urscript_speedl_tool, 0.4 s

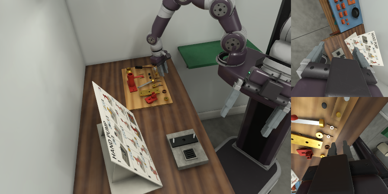R 45 728 1041, 20 98 -5, 69 -11 72, 24. L 209 412 364, -43 86 -28, -86 -30 41, 94. Base. Camera 815, -5 66 75, 100 8 0

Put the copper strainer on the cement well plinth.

speedl(in_tool([0.250, 0.149, -0.026, 0.21, 0.17, 0.55]), a=5) # right
rq_move(190) # right
speedl(in_tool([-0.001, 0.001, 0.000, 0.00, 0.00, 0.00]), a=5) # left
rq_move(0) # left
set_base([0.000, 0.000, 0.000])
